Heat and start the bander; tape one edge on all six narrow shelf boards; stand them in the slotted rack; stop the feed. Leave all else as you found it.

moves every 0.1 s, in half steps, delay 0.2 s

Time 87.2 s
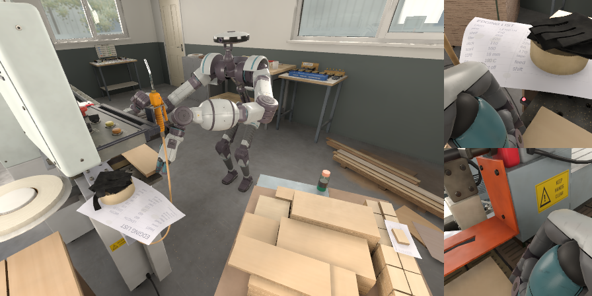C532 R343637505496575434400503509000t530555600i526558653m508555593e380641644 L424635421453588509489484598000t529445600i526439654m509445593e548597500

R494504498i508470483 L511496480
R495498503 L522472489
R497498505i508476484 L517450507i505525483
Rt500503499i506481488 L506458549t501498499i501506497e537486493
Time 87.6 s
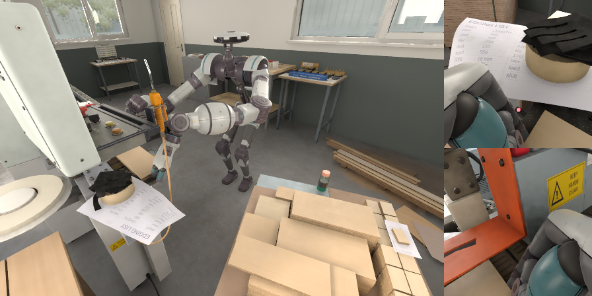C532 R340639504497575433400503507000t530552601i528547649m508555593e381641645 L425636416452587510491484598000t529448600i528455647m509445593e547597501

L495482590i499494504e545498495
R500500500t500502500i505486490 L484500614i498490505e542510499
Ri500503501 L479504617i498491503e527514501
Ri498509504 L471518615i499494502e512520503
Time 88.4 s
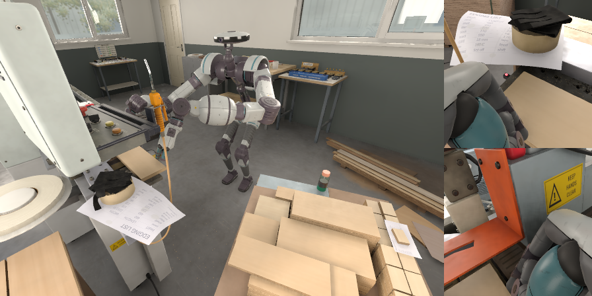C532 R340639504497574433400503507000t530553601i527553650m508555593e381641645 L420633451451587509491485598000t530447600i526442653m509445593e555600500

Ri499502502 L440512461e431496509
Ri499502502 L440502447i500499500e427490509
Ri500499500 L449504451i500501500e435494512
Ri499500500 L469504469i500501500e459496508
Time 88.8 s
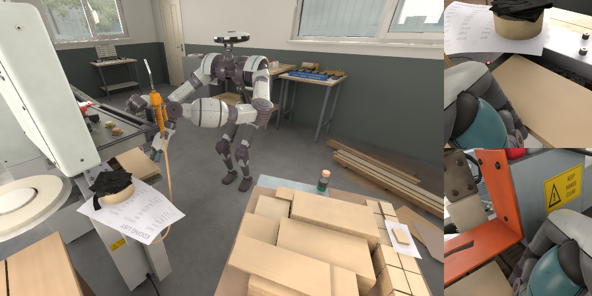C532 R340639504497574433400503507000t530554600i526561654m508555593e380641645 L409637449452587510491484598000t529446600i526441653m509445593e542600502

R504502499i500499500 L484500481498500501500
R522502520i500497499 L500502485i499494502
R544502539e496514538 L506502487i499492503
R560502514i500496499e503512513 L509502484
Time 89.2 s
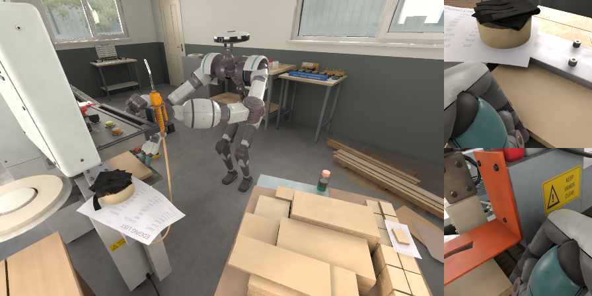C532 R340639505497574433400503507000t530554600i525563655m508555593e381642647 L403638444452587510492484598000t529447600i527447651m509445593e537600503

R566502470e517508469 L515502475i498491503
R564504424i500499500e528504427 L535504454i498489503
R555506403e534496410 L560502431i498488504
R553508396e538492405 L576500419
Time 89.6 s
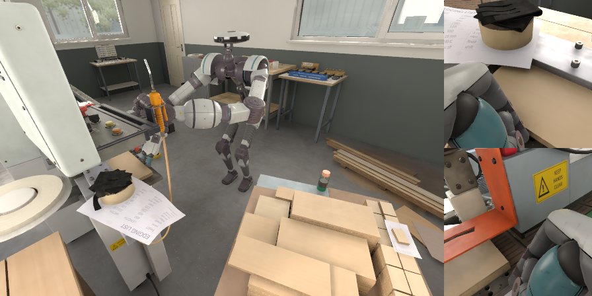C532 R352638505497574433400503507000t530554600i526560654m508555593e383644643 L406637442452587510492485598000t529447600i527447651m509445593e539600502

R551504402e538488411 L580500418i498488504
R539506432 L583500423i497486504
R522504464i500501500 L575500429i498486504
R504502485i499504502 L531502438i498487504
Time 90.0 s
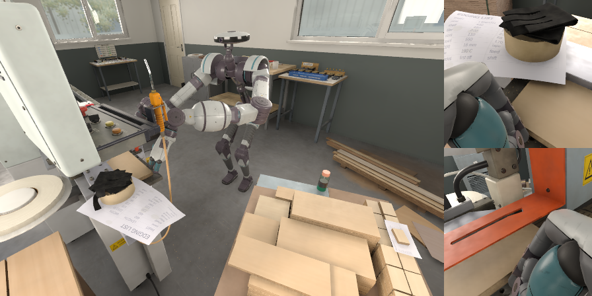C532 R364639485498575433400503507000t530554600i526556652m508555593e391642625 L421637428452587510492484598000t529446600i526444652m509445593e550599501

Ri499506502 L485506448i498491502e456486503
L471506468i499492502
Ri499506502 Li499492502
R492504498500500500500i499506502 Li499495501
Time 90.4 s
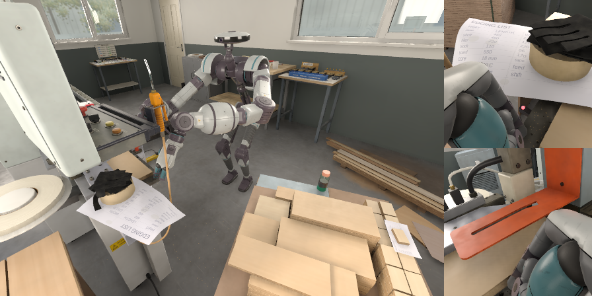C532 R366639483497574433400503507000t529553600i526556652m508555593e392642624 L425636416451587510492484598000t529445600i525435655m509445593e545597501

R493504496i499507502
Ri499508503 Li499497501
Li499498501
L490510506i500499500
